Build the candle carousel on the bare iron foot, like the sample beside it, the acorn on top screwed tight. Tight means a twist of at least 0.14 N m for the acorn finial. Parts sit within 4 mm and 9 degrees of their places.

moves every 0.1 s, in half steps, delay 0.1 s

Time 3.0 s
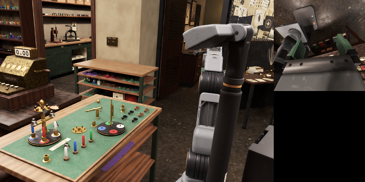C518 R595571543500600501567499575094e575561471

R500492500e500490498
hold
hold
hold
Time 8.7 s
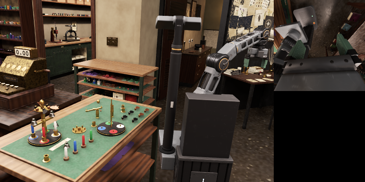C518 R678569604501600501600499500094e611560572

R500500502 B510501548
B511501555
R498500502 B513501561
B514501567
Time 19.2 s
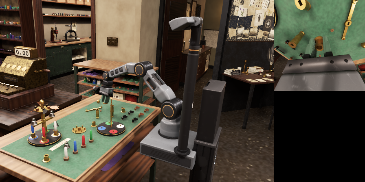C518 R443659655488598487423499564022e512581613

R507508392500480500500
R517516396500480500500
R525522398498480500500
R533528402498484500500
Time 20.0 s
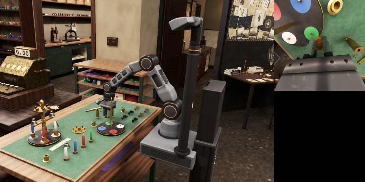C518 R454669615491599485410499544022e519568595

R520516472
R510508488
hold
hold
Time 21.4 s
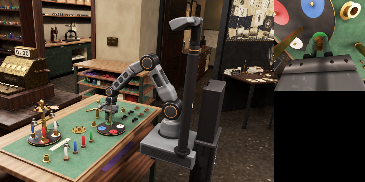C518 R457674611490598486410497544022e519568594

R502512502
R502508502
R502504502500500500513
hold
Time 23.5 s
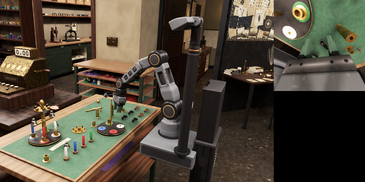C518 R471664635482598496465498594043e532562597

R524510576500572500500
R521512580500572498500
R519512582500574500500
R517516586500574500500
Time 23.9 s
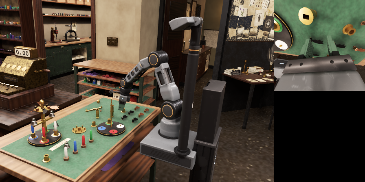C518 R476666652482598504520499598043e532564604

R513518590500570500500
R507520582500558500500
R502520568500544500500
R500516548502526500500
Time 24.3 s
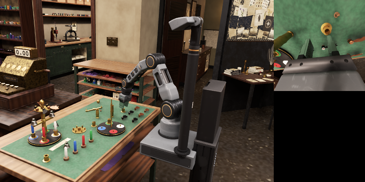C518 R478670670486598510560500580043e528570613

R500512532502512500500
R500506516
hold
hold
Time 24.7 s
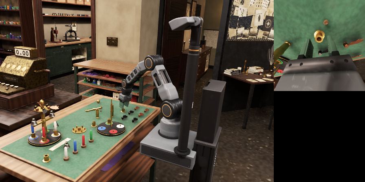C518 R478672674486598512564500576043e527572616

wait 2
R498506502
R498514502
R498524502
R496528502
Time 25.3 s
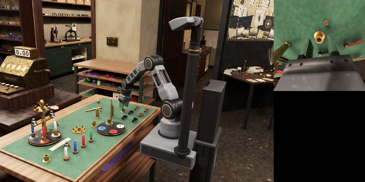C518 R478674675486598512564500577043e526574617

R496528504
R496524504500500500460
R498514502500500500460
R500506500500500500460
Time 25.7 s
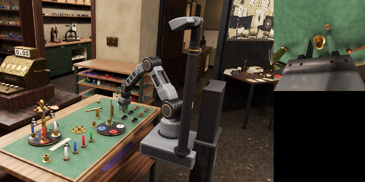C518 R477680675486598512564500577043e524576619

hold
R500500500500500500460
hold
hold
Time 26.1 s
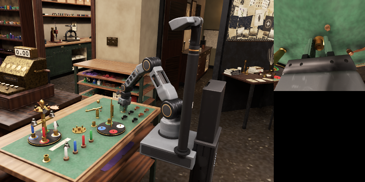C518 R477680675486598512564500577024e524576619

hold
hold
R500490500
R502480496
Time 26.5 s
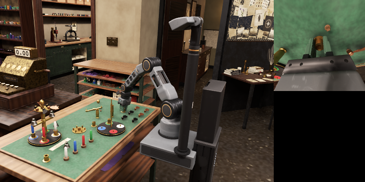C518 R477679675486598512564500577024e524576619

R504474476500502500500
R506474450500506500500
R508470424500510500500
R509468406500514500500
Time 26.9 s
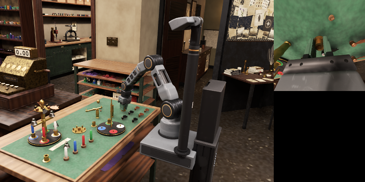C518 R478674665487598513568500574024e528570611

R511468398500514500500
R511472396498514500500
R509476396498516500500
R509480394498518498500
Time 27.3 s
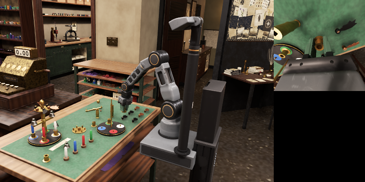C518 R480667643488598514576500566024e535561597

R509482392498518498500
R507486392498518500500
R505490392498518500500
R503496392498520500500
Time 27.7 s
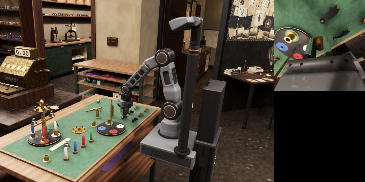C518 R482664619490598515584500555024e542557586

R499502392500522500500
R491510392500522500500
R477520398498520500500
R465528406498518500500
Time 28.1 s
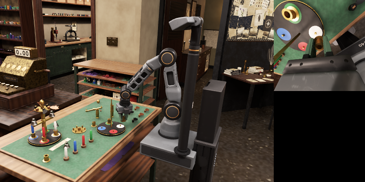C518 R480666596492598517591500541024e542557580

R454528426498514500500
R450522446498510500500
R454516466
R466510482
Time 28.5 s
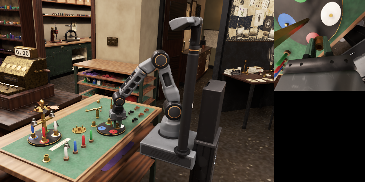C518 R470671584494598516594500533024e531560577

R482504492
hold
hold
hold
hold
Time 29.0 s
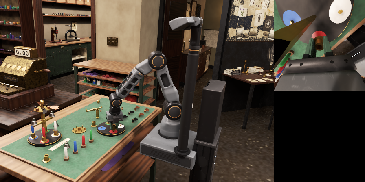C518 R468672583494599516594500533024e529561577

R498502500
R498504500
R500506500
R500506500
R500508500
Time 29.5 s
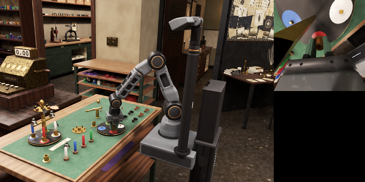C518 R468673583494599516594500533024e528562577

R500510502
R502512502
R502512500
R502508500
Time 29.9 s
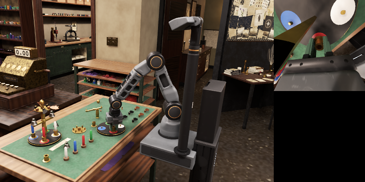C518 R467675583493598516594501534024e526562577

R502504500500500500511
hold
hold
hold
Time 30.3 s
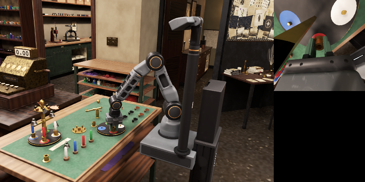C518 R467676583493598516594501534033e526562577

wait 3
R500500500
hold
hold
R500486498
R500472494
R498460492
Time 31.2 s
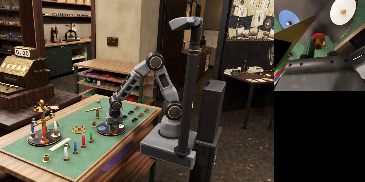C518 R467674583493598516594501533035e528562577

R490456494502500502508
R460458500510500504500
R426466512518500506500
R408484531526500508500
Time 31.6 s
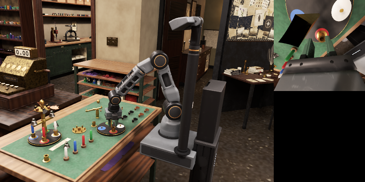C518 R462665582491597521594501534035e528561576

R406498549528500510500
R414512567528500510500
R426524576526500510500
R442530570518498508500
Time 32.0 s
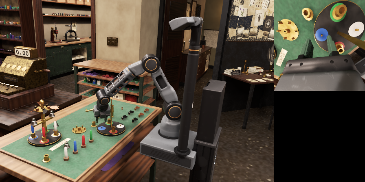C518 R443665594486591540594500533043e514569577

R456528558512498506500
R466522542
R476518526502500502500
R488510514
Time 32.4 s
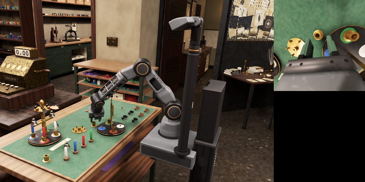C518 R433671605483587547594501534043e507574580

hold
hold
hold
R500506502
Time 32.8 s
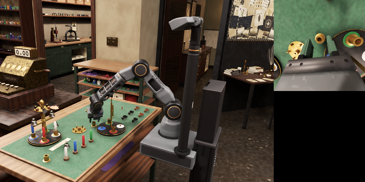C518 R432672606482587547594501534043e507575580

R498512506
R496520512
R494526514
R496524514
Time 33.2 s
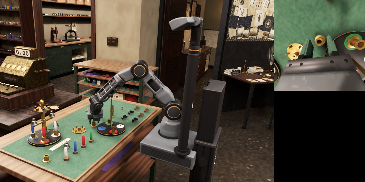C518 R432676608482587547594501534043e504577581

R496520512500500500460
R498512506500500500460
R498506502500500500460
hold
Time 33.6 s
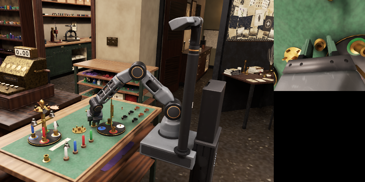C518 R431679610482587547594501534034e502579582

R500500502500500500466
hold
hold
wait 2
R502488498
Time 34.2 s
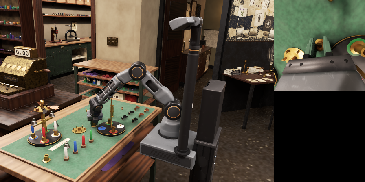C518 R431679610482587547594501534023e502579582

R504478498500502500500
R508470494500508500500
R514468488500520500500
R528470476500540500500
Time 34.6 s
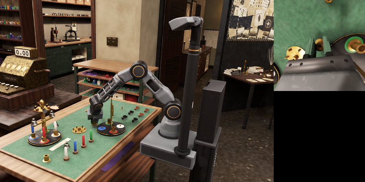C518 R432674609484587547596501530023e505576581

R540474466500558500500
R544484462500566500500
R546492462502566500500
R542500464502558498500
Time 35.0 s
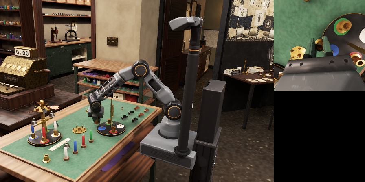C518 R441669602505587549599501487023e506575577

R538504466500546498500
R530506472500530500500
R522504478500518500500
R512502488
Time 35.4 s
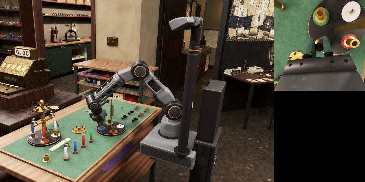C518 R448670595520586546591501458023e505576575

hold
hold
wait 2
R498502500
R498504500
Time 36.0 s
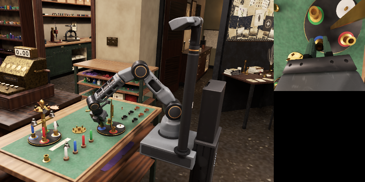C518 R449670594521586545590501456023e505576575

R500506500
R500506500
R500508500
R500510500
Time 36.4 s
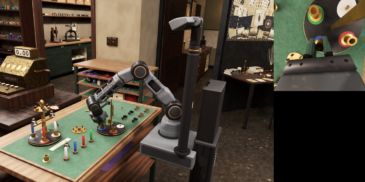C518 R449672594521586545590501456023e505577575

R500510500
R500512500
R502510498
R502504498500500500512
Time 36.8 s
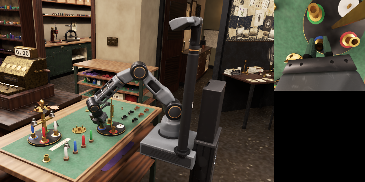C518 R449674594521586546590501456023e504577575

R502502498
hold
hold
R500500500
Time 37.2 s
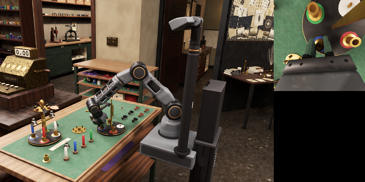C518 R449674594521586546590501456034e503578575

hold
hold
hold
R496488492
R490474484
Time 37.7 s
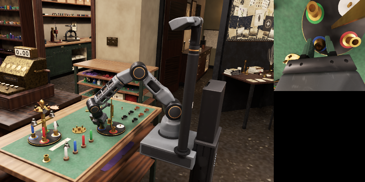C518 R449674593521586546590501456035e504577574

R484462474500496500500
R476458464502488500508
R458460444502472500500
R438468426502456498500
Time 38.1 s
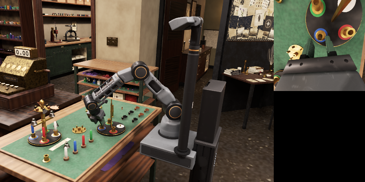C518 R443665585516586548594502466035e505576570

R427478418504446498500
R425486414504440500500
R427492412504436500500
R429496410504434502500
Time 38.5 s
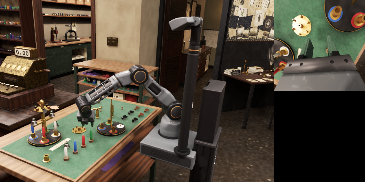C518 R427661566494584553600501510043e502581561

R429502406504432502500
R431504404504432502500
R433506402504430502500
R437508402504430504500
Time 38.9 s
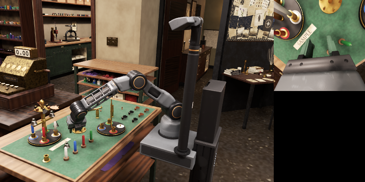C518 R412661546467582547582500557043e500588553

R439512398502432506500
R443516396502434504500
R447522394502436504500
R451524396500440504500
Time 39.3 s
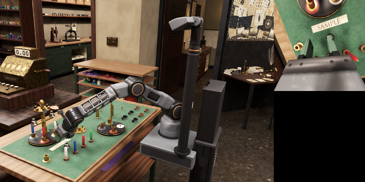C518 R400664523446580527545500589043e497596546

R461526410500452504500
R472528426500464504500
R480526448500478502500
R488520468498490502500
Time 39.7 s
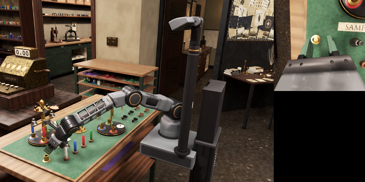C518 R393670507439579512519500598043e494608541

R494510484
hold
R500500502500500500500
hold
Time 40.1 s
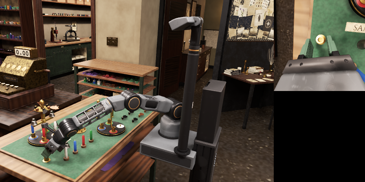C518 R392671505439578510518501598043e494610540

hold
R500500500
R498504500
R494508502
R488514504
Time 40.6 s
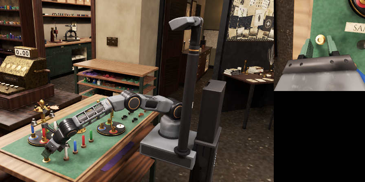C518 R392672505439578510518501598043e493611540

R484522504
R482524502
R482520502
R488514502500500500460
